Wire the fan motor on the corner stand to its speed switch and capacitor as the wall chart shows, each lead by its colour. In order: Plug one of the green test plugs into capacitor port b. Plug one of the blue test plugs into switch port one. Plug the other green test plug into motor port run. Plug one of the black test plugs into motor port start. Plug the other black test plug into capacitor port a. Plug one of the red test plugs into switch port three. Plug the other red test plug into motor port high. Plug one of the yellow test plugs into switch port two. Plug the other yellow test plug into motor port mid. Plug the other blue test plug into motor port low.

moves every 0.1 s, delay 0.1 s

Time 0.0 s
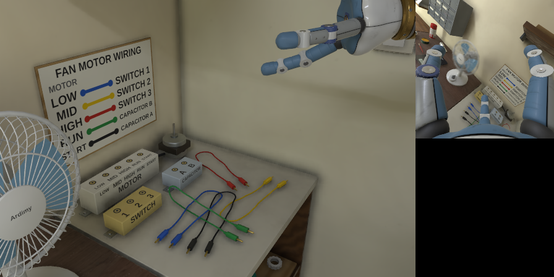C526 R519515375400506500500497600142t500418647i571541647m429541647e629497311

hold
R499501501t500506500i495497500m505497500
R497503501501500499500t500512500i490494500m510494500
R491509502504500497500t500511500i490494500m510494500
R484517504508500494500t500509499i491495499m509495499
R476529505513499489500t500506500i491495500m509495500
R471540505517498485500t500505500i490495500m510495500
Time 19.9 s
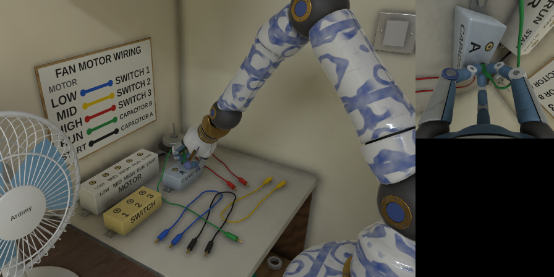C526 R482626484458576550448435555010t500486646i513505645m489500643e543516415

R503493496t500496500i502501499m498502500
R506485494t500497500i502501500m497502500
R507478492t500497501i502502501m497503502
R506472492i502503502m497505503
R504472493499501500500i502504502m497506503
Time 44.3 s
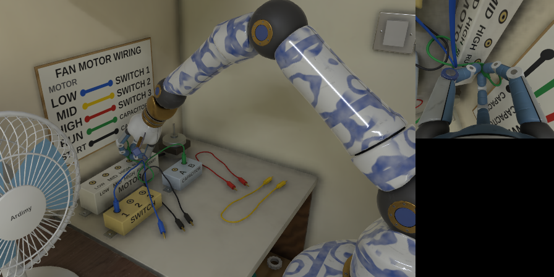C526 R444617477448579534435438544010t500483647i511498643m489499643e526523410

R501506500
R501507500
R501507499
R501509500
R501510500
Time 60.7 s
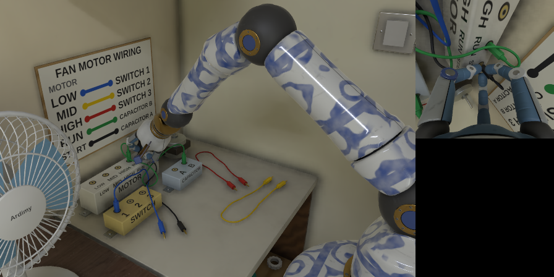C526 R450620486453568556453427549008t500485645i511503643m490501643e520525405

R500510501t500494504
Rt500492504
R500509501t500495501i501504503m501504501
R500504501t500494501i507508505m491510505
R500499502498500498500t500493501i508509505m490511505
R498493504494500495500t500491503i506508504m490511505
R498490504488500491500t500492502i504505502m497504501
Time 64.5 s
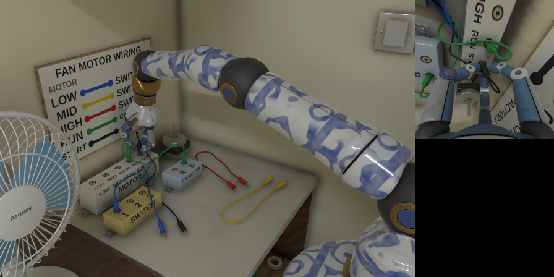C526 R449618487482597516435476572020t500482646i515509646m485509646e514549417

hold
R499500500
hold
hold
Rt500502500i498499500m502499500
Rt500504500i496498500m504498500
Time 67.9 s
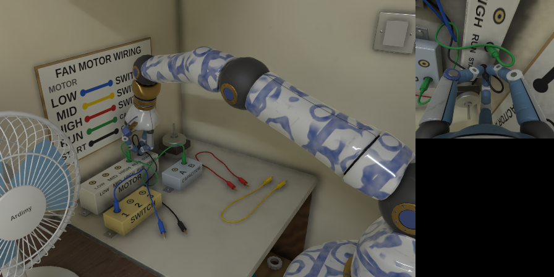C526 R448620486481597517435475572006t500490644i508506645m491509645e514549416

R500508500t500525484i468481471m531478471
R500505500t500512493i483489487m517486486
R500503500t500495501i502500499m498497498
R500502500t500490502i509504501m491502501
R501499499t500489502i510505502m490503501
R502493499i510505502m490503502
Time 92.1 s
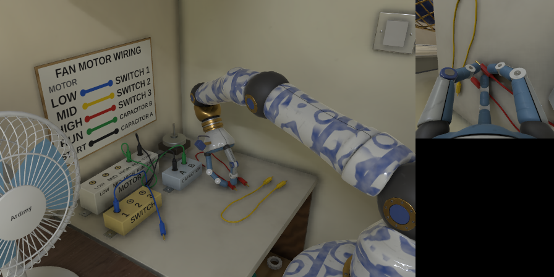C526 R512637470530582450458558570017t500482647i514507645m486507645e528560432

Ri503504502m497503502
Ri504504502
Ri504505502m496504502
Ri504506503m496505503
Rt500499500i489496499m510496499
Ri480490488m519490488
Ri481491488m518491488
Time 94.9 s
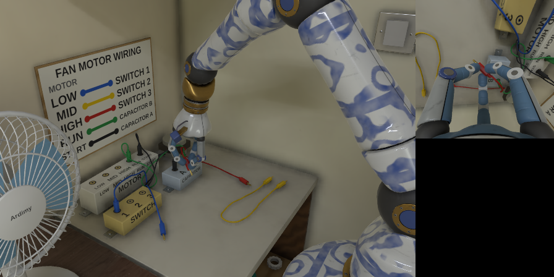C526 R482613457480597514443477579012t500482646i511502644m489502644e534507394

R453503475533497523500
R462504479527498519500
R476509486518499513500
R487513493510499507500
R495513498
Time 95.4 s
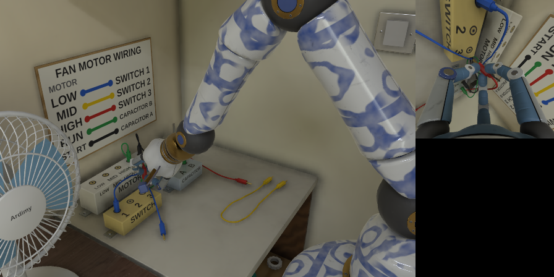C526 R459614446448564557459423549012t500482646i511502644m489502644e525507379

R499511500
hold
hold
hold
R500500500
R500503501501500500500
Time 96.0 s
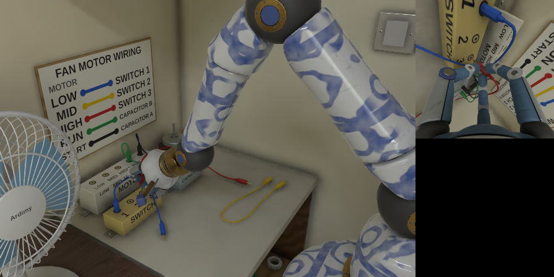C526 R458618445447560559461420546012t500482646i511502644m489502644e522510380

R500505501502500500500
R499506501502500499500
R499505501502500499500
R500504502502500500500
R500503502
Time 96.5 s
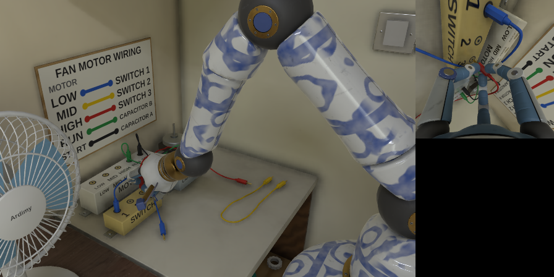C526 R457620446447559561460419543012t500482646i511502644m489502644e519512380

R500502503
R500501503
R500503502
R500504500
R500504500
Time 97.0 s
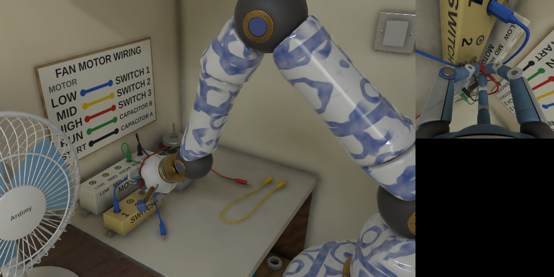C526 R457622447447559561460419543012t500482646i511502644m489502644e518514381

R500505500
R500504500t500499501
Rt500498501i485497492
Rt500497502i485496492
hold
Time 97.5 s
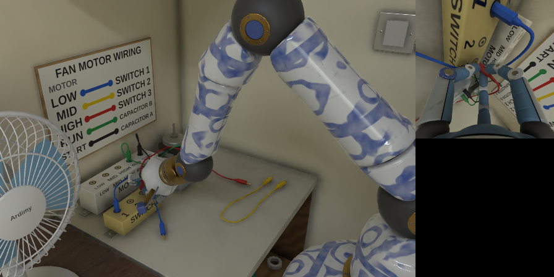C526 R457623447447558562460419542012t500481647i511504645m489503644e517514381

Rt500499500
R500504499t500501499
R500505499
R500506499
hold
R499505500
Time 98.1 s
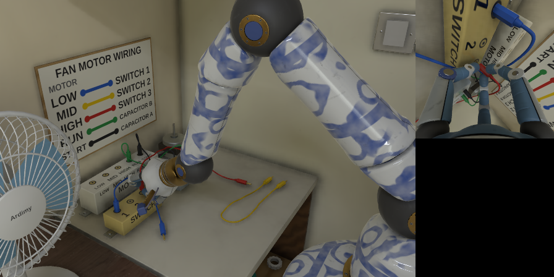C526 R457624447447558562460419542013t500480647i511504645m489504645e517515381

R500503500
hold
hold
hold
R500500500t500501500i502504501m498504501
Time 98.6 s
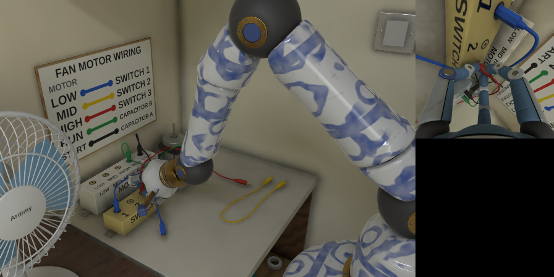C526 R457624447447558562460419542013t500480647i511504645m489504645e516515382

R499498500498500499500i506506503m494506503
R498497502493500494500i507507503m493507503
R498495503487500488500m494506502
R499496503483500485500i501501500m499501500
R498497503482500485500i499499499
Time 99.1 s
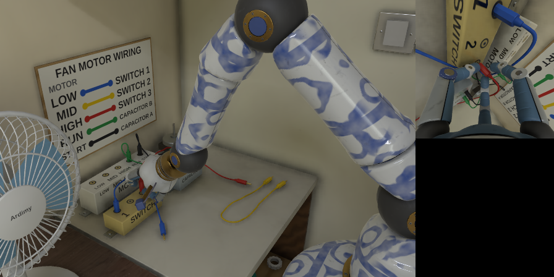C526 R457624448452568555454427550024t500481647i517511648m482511647e519513381

R498499503482500485500m502498499
R498499503482500485500
R498499503483500485500i499499500
R498499504483500485500
R498500503482500485500
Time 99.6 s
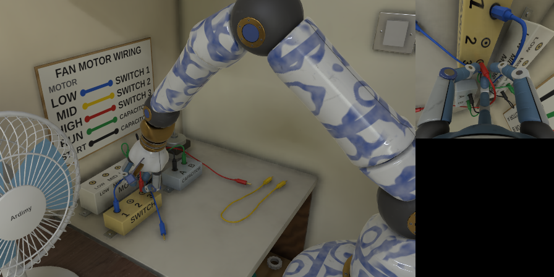C526 R456623448474592529438462569022t500481647i517510647m483510647e516516383

R499500503483500486500
R500500501490500492500
R500500500496500497500
hold
hold
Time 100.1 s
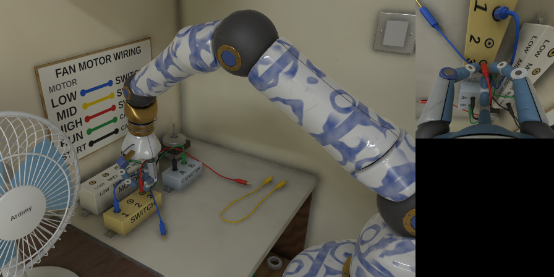C526 R456623449492599508434489574022t500481647i516509647m483509646e511525391

Rt500503500i497498500m502499500
R499501499t500505500i495497500m504498500
Rt500505500m504498500
Rt500505500i495497500m504498500
Rt500501500i495497500m504497500
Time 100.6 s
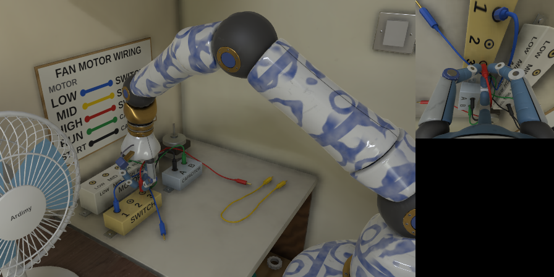C526 R456624449492599507434490574014t500486647i512507647m486508647e511525391

Ri499500499m504497500
Rm505497500
Rt500508497i490494495m508496496
Rt500514494i483490491m513493491
Rt500514493i482489490m515492490
Rt500516491i479488486m518490487
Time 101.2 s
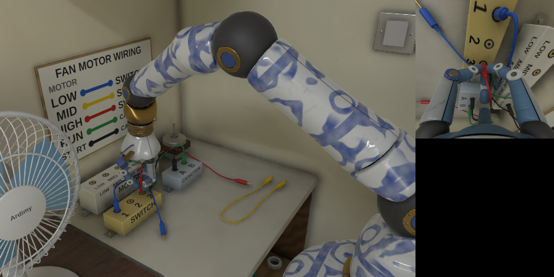C526 R456624449492599507434490574008t500487647i510506647m490506647e511525391

Rt500523486i472483478m526485479
R500499500t500524485i470482476m527484478
R500499499
hold
R500501499
R501504499
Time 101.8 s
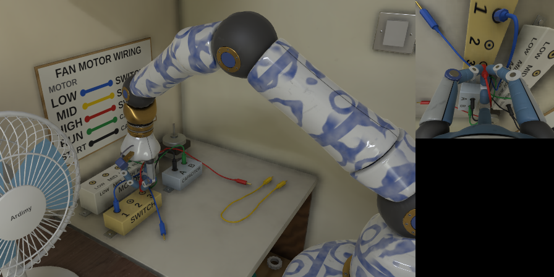C526 R456624448492599507434490574006t500488646i509506647m490505646e511525391

R501506499
R501508500t500526483i468480472m530483474
R501510500t500529480i465478467m533481469
R501512500t500531477i463477462m535479465
R501513499t500531478i463477463
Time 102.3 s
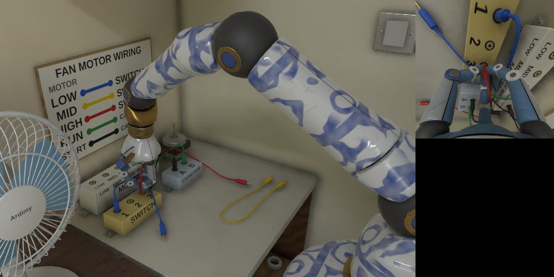C526 R456625448492599508434489574006t500489646i509507646m491506646e511525391

R501514499
R500512500
hold
hold
R501507500t500527481i467478468m532481470
R501504500t500513491i481487485m518489486
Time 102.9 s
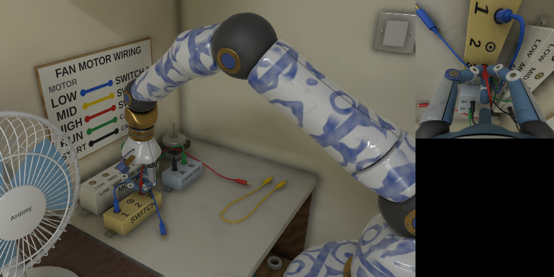C526 R456626448492599508434489574006t500489645i508507646m491506645e511526391

R501502500t500496499i502499497m499500498
R501500500t500490501i510503500m491505501
R501497499t500489502i511504501m490505502
R501492499i510504502m491505502
R501484499t500498501i504502501m497502501
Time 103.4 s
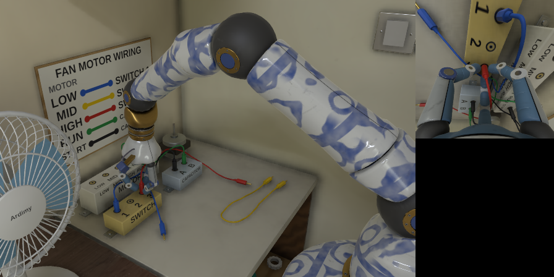C526 R456625448492599507434489574021t500481646i516509646m484509646e511526391

R501477499i500500501
R501472499i499499500m501499500
R502471500
R507479502499498497500
R515488506498497494500
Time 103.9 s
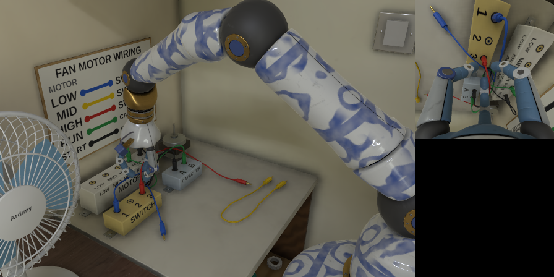C526 R457613448492599507434489574027t500479647i519511647m481510647e514520389

R527495513496494488500
R540499519494491483500
R550501524492489479500
R556501526491488477500
R558501527489488476500e495527526
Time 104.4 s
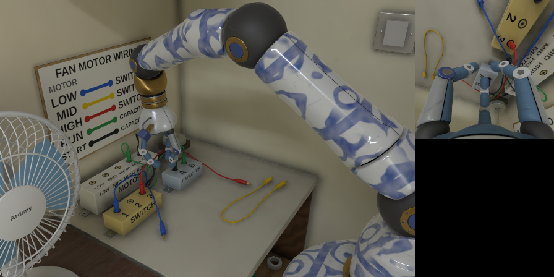C526 R474610455515599499425512565027t500479647i519510647m482510647e515524396

R559501527488488476500e495530527
R558503526487489477500
R558506525486490477500
R551515523487491480500
R541525518489493484500
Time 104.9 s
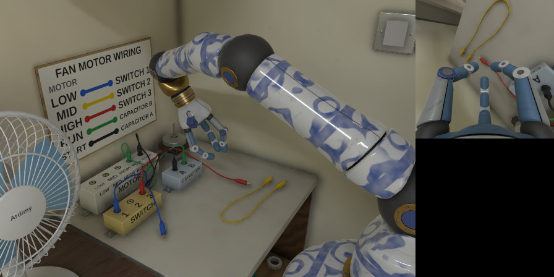C526 R506611468555582486428556541027t500479647i519510647m482510647e514539411

R527530512493495489500
R515532506496497494500
R506532502
R502530501
R500521500
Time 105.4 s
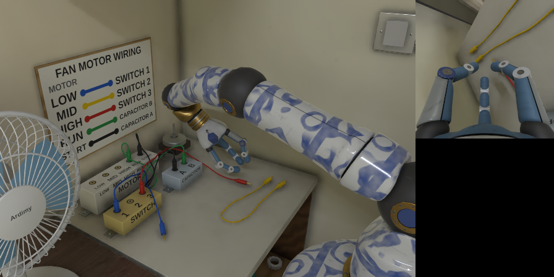C526 R520625474570569481436572527027t500479647i519510647m482510647e514555419

R499512500
hold
R500501500
hold
hold
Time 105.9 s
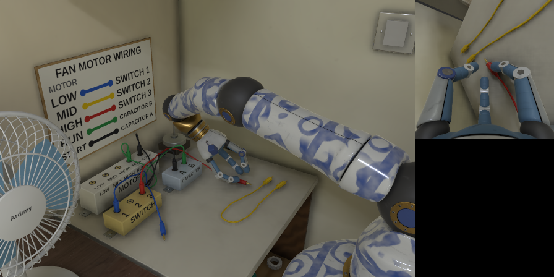C526 R519632474570569481436572527027t500479647i519510647m482510647e514559420

R500503500500501500500t500502500i498499500m502499500
R500507500t500505498i494497498m506497498
R500509500t500502500i498499500m502499500
R500509500
R500507500
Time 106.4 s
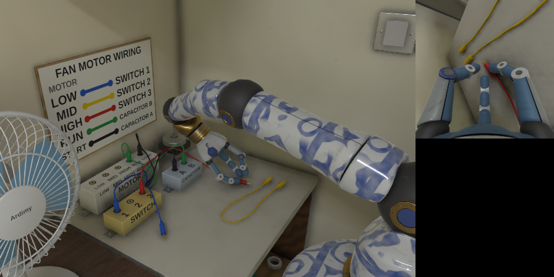C526 R519634474570569481436572528019t500482646i515509646m485508646e514561420

R500505500
R500504500
Ri501502501
R501503500i501504501
Rm499502501
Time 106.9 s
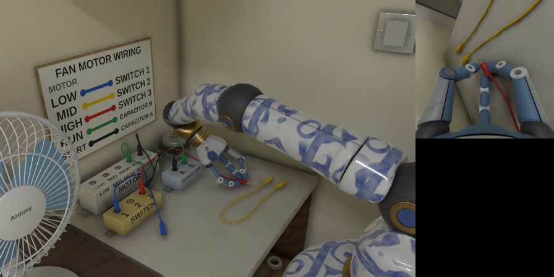C526 R519637474569569481436572528020t500481647i515506645m484508646e514562421

Ri502506502
R501502500
Rt500502500i488496499m509496501
Ri479491489m520489489
Ri481491489m519491489
Ri485496491m516496490
Ri486500493m514500493
Rt500500499
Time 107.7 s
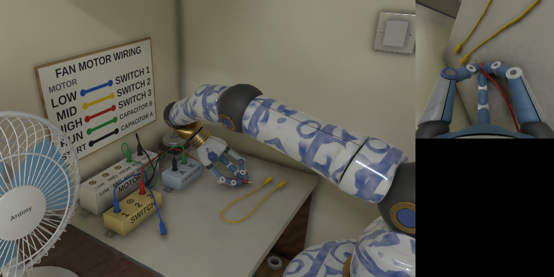C526 R520637474570569481436572528011t500483647i511499644m488501645e514563421

hold
hold
hold
hold
R500497500
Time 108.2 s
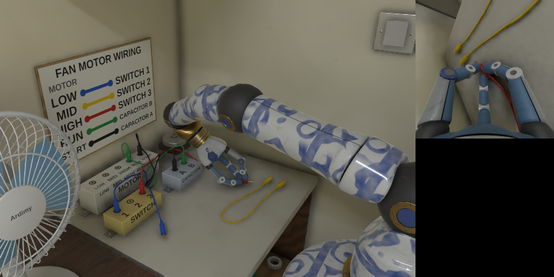C526 R519637474570569481436572528011t500483646i510499643m488504645e514563421

R500494500
R500485500
R500475500
R498466501500500501500
R495461503502501502500
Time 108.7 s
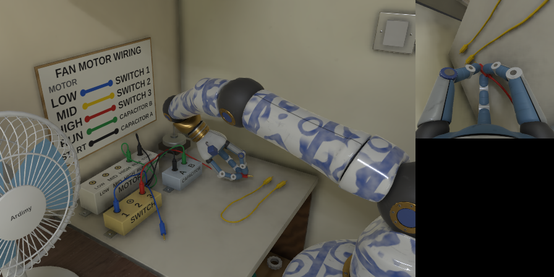C526 R519631474569569481436572528011t500483646i510499643m488505645e514558420

R484459507506502507500
R472458510511502513500
R458458511516504520500
R446460510520506525500
R438466508522507530500
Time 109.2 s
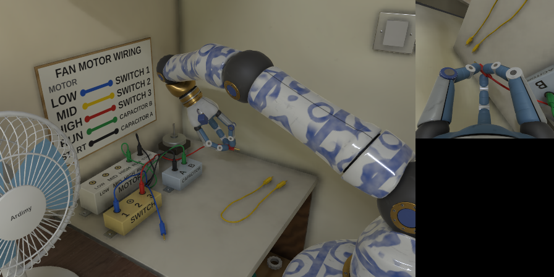C526 R507610478554584491425553540011t500483646i510499643m488505645e516544416

R434474505523507533500e503458469
R433484498522507534500
R433493490521508535500
R434498483519508537500
R436501477518507537500
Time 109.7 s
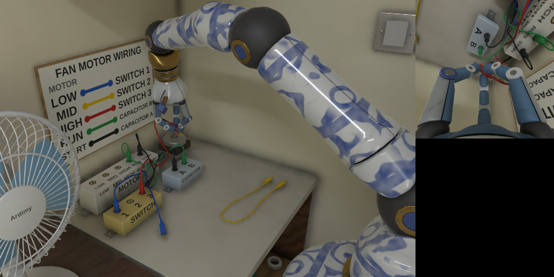C526 R471599480501597524421486560011t500483646i510499643m488505645e518523400

R441502474516506535500
R448504475513505530500
R462511479509503523500
R475520483506502516500
R488526490504501509500
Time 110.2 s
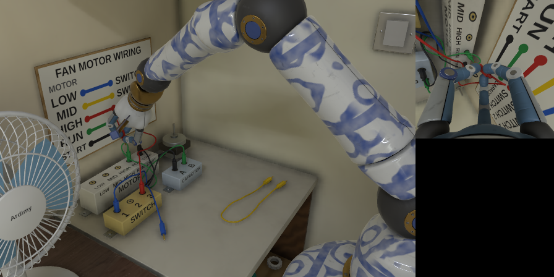C526 R441600469455574550452433556011t500483646i510499643m488505645e519515386

R495527495
R499521498
R500513499
R501507500
hold
